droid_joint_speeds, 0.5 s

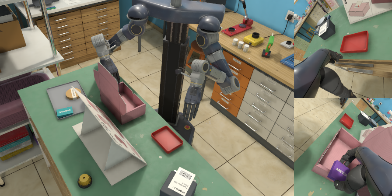R joints 78 49 -60 117 79 -98 -27, 377 -253 115, -1 0 -100, 61 79 -1, 45, tips 15 17 125, 24 76 125, 6 77 125, -10 43 56, -22 42 50. L joints 54 47 -66 120 31 -98 35, 458 201 100, 0 0 -100, -100 0 0, 96, tips 15 12 123, 21 -106 124, 4 -106 125, -13 -107 122, -28 -104 102. Torso joints 568. Base. Camera 1471 286 1068, -71 -22 -67, -31 95 3

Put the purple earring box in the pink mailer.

[-0.35, 0.03, -0.08, -0.14, -0.21, 0.20, 0.17, 0.69, 0.000, 0.000, 0.000, 0.000, 0.000, 0.000, 0.000, 0.000, 0.000, 0.000, 0.000, 0.000, 0.000, 0.000, 0.000, 0.00, 0.00, 0.00, 0.01, 0.00, 0.00, 0.00, 0.00, 0.000, 0.000, 0.000, 0.000, 0.000, 0.000, 0.000, 0.000, 0.000, 0.000, 0.000, 0.000, 0.000, 0.000, 0.000, 0.000, 0.000, 0.000, 0.000]
